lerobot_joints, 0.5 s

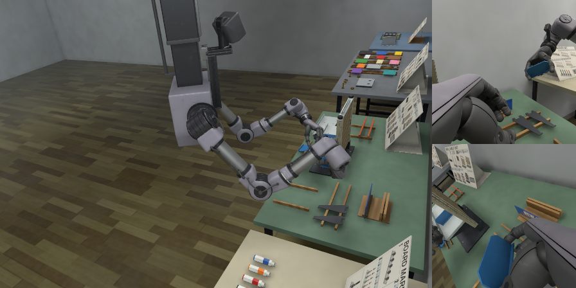R joints 33 14 95 58 -106 46, 555 -189 244, -40 75 -53, 86 9 -51, 43, tips 14 8 124, 24 88 126, 5 45 63, -12 43 55, -28 40 50. L joints 29 -1 92 60 -91 -14, 560 53 220, -24 -62 -74, -72 63 -30, 21, tips 15 -29 124, 22 -65 125, 5 -64 125, -11 -40 66, -27 -37 59. Torso joints 432. Base. Camera 125 -1410 1095, -3 87 -49, 99 -3 -10
{"right_j1.pos": 33.1, "right_j2.pos": 14.3, "right_j3.pos": 94.5, "right_j4.pos": 57.6, "right_j5.pos": -106.0, "right_j6.pos": 45.7, "right_grip.pos": 45, "right_thumb_x.pos": 14.4, "right_thumb_y.pos": 8.5, "right_thumb_z.pos": 124.2, "right_index_x.pos": 24.2, "right_index_y.pos": 87.7, "right_index_z.pos": 125.8, "right_middle_x.pos": 5.0, "right_middle_y.pos": 45.3, "right_middle_z.pos": 62.9, "right_ring_x.pos": -11.8, "right_ring_y.pos": 43.3, "right_ring_z.pos": 55.5, "right_little_x.pos": -27.8, "right_little_y.pos": 40.3, "right_little_z.pos": 50.4, "left_j1.pos": 29.1, "left_j2.pos": -0.9, "left_j3.pos": 92.3, "left_j4.pos": 60.5, "left_j5.pos": -90.7, "left_j6.pos": -14.3, "left_grip.pos": 22, "left_thumb_x.pos": 14.9, "left_thumb_y.pos": -28.8, "left_thumb_z.pos": 123.9, "left_index_x.pos": 22.1, "left_index_y.pos": -64.8, "left_index_z.pos": 124.8, "left_middle_x.pos": 5.0, "left_middle_y.pos": -64.1, "left_middle_z.pos": 125.0, "left_ring_x.pos": -11.3, "left_ring_y.pos": -40.4, "left_ring_z.pos": 66.1, "left_little_x.pos": -27.0, "left_little_y.pos": -37.4, "left_little_z.pos": 59.0, "t1.pos": 432.0, "forward.pos": 0.0, "left.pos": 0.0, "turn_left.pos": 0.0}

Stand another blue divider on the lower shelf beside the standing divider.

{"right_j1.pos": 33.0, "right_j2.pos": 0.3, "right_j3.pos": 82.7, "right_j4.pos": 54.1, "right_j5.pos": -103.0, "right_j6.pos": 29.7, "right_grip.pos": 29, "right_thumb_x.pos": 16.5, "right_thumb_y.pos": 24.5, "right_thumb_z.pos": 123.1, "right_index_x.pos": 23.2, "right_index_y.pos": 70.5, "right_index_z.pos": 125.7, "right_middle_x.pos": 5.0, "right_middle_y.pos": 45.4, "right_middle_z.pos": 63.0, "right_ring_x.pos": -11.7, "right_ring_y.pos": 43.4, "right_ring_z.pos": 55.5, "right_little_x.pos": -27.6, "right_little_y.pos": 40.4, "right_little_z.pos": 50.3, "left_j1.pos": 32.3, "left_j2.pos": -2.1, "left_j3.pos": 86.5, "left_j4.pos": 62.3, "left_j5.pos": -90.6, "left_j6.pos": -16.2, "left_grip.pos": 21, "left_thumb_x.pos": 14.9, "left_thumb_y.pos": -28.9, "left_thumb_z.pos": 123.9, "left_index_x.pos": 22.0, "left_index_y.pos": -65.1, "left_index_z.pos": 124.8, "left_middle_x.pos": 5.0, "left_middle_y.pos": -64.5, "left_middle_z.pos": 125.0, "left_ring_x.pos": -11.4, "left_ring_y.pos": -40.5, "left_ring_z.pos": 66.0, "left_little_x.pos": -27.4, "left_little_y.pos": -37.7, "left_little_z.pos": 58.6, "t1.pos": 432.0, "forward.pos": 0.0, "left.pos": 0.1, "turn_left.pos": 0.0}
